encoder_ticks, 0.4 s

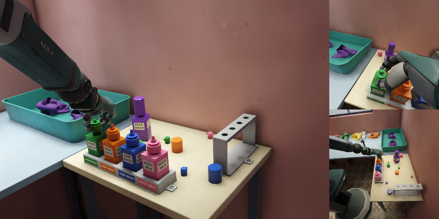R joints -30 6 123 3 47, 508 302 925, 5 54 -84, 100 -10 0, 30, tips 15 24 124, 24 69 125, 7 69 125. Torso joints 469. Base. Camera 7 -395 1269, 71 61 -35, 63 -78 -7
1704,2121,3445,2081,2584,30,15,24,124,24,69,125,7,69,125,469,0,0,2048

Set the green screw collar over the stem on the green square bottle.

1690,2156,3336,2249,2307,38,15,19,124,24,74,125,7,73,125,469,0,0,2048
